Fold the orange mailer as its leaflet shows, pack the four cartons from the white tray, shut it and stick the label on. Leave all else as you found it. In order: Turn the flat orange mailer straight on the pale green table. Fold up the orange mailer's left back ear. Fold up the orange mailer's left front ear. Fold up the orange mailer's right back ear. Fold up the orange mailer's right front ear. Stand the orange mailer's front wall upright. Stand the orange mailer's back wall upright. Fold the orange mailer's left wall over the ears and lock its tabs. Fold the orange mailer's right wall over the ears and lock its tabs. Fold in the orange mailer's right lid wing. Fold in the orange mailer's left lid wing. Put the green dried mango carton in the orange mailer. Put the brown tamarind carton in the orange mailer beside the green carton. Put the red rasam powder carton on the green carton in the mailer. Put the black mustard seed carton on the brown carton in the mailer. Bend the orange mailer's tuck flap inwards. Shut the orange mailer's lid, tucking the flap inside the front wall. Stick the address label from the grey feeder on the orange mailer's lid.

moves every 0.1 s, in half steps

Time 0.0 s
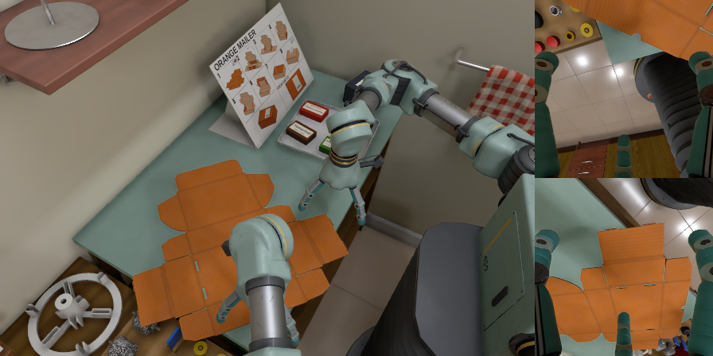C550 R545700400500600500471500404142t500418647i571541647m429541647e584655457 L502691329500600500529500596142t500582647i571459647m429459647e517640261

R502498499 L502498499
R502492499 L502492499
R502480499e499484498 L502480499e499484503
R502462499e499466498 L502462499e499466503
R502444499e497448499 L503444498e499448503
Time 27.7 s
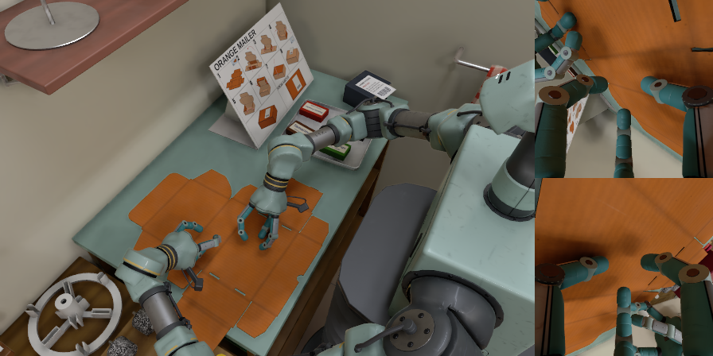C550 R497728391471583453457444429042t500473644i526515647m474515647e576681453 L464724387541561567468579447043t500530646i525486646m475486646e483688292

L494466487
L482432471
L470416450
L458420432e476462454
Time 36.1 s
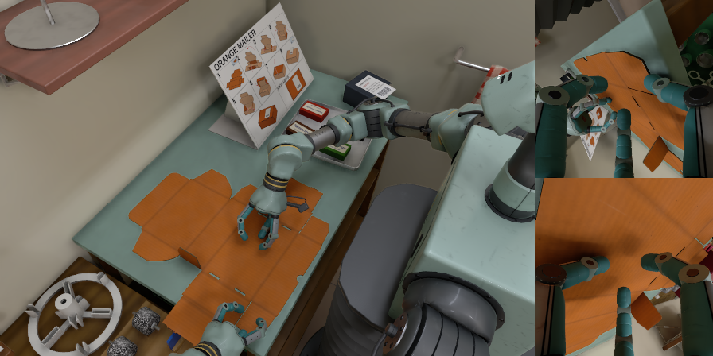C550 R497728391471583453457445429042t500473645i526515647m474515647e576681453 L493725335542562566466578448046t500535648i525486646m475486646e504686237

L511462514t500495499
L514458519t500493499
Rt500474505 L514460519t500491498
L507474507t500490498
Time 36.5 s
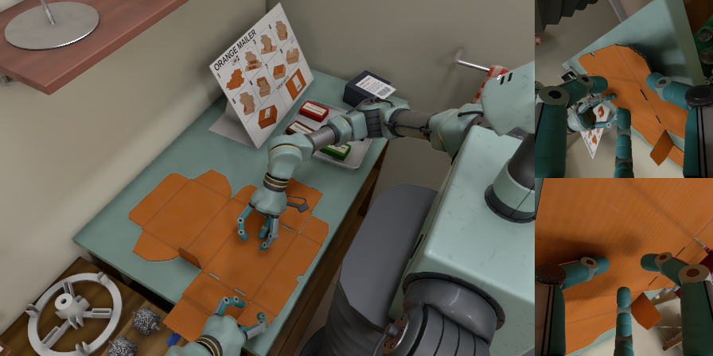C550 R497728391471583453457445428042t500473645i526515647m474515647e576681453 L493719336542563566466578447047t500536648i525486646m475486646e502685237

L498490492t500489498
L493500488t500491498
L493502488
Lt500502500
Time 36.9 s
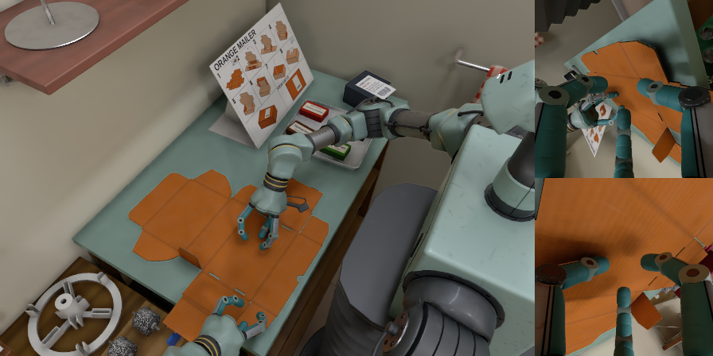C550 R497728391471583453457444429042t500473645i526515647m474515647e576681452 L493718335542562566467579448039t500525645i525486646m475486646e503684236

Lt500504501
Lt500505501
hold
L500504500
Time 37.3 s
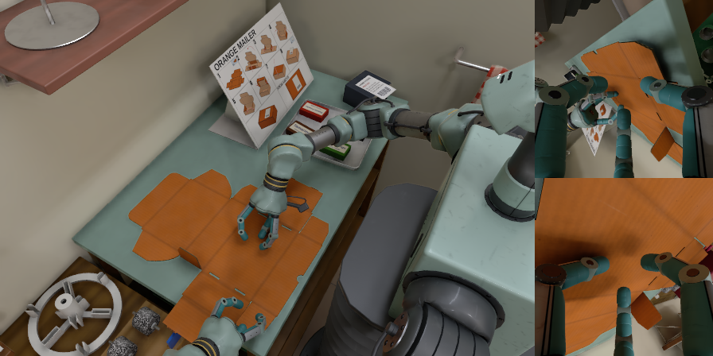C550 R497728391471583453457444429042t500473645i526515647m474515647e576681453 L492718335543561566467579448042t500530646i525486646m475486646e503684235

L497528495
L498554492
L504554502
L512534516
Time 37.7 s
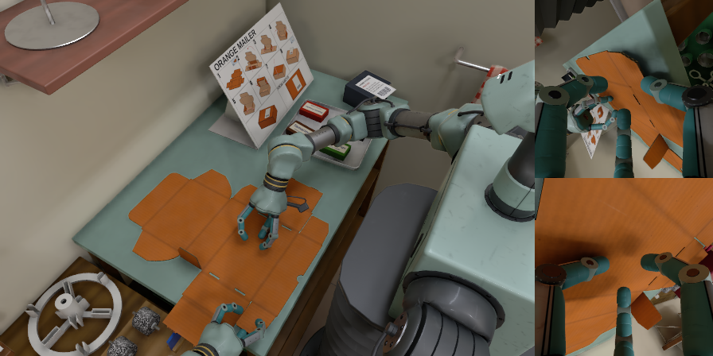C550 R497728391471583453457445429042t500473645i526515647m474515647e576681452 L492725334543561566467579448043t500530646i525486646m475486646e504685236

L516494526
L519458528
L524436535
L530428545t500493499
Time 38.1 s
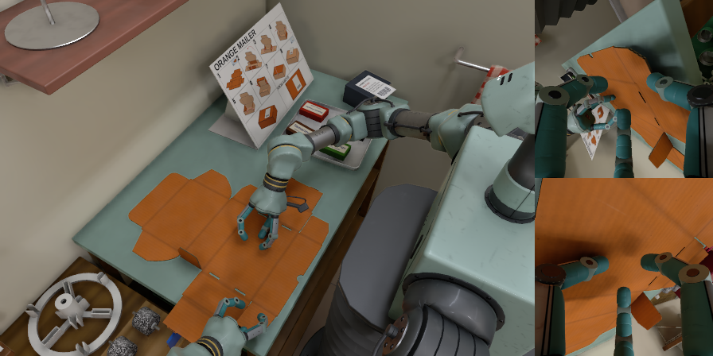C550 R497728391471584453457445428042t500472645i526515647m474515647e576681453 L494720337542563566467578447047t500537647i525486646m475486646e503685237

Rt500475505 L539436560t500490499
L546448572t500489499
Rt500476505 L553470583e491544562
L554490584
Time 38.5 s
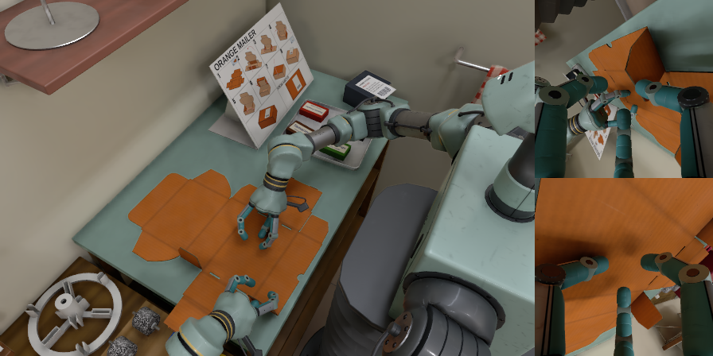C550 R497728391471583453457445429042t500473645i526515647m474515647e576681453 L500713347542562566466578447039t500524646i525486646m475486646e500687242

Rt500476505 L551508576t500504502
L546522568t500503501
L540538558t500504501
L532550548
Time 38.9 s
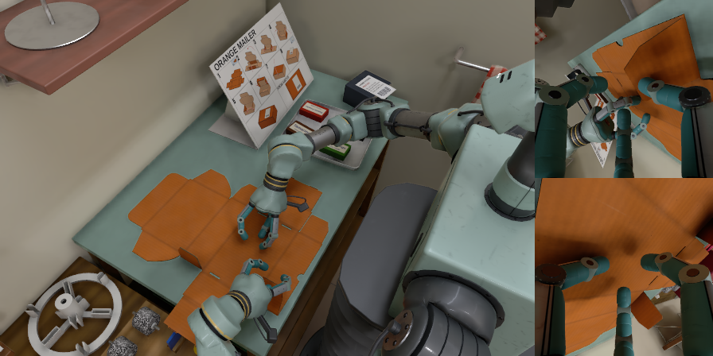C550 R497728391471583453457445429042t500473645i526515647m474515647e576681453 L507716357543562566467579448041t500527647i525486646m475486646e501695252

L523556533t500503500
L515554521t500503500
L509544511
L505526504t500503501
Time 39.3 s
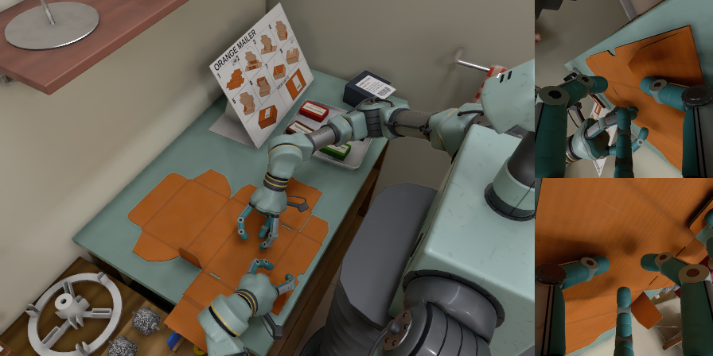C550 R497728391471583453457445429042t500473645i526515647m474515647e576681453 L509724361543561566467579448042t500529646i525486646m475486646e504699255

L496486493
L489450481
L474424462t500505501
L462416441
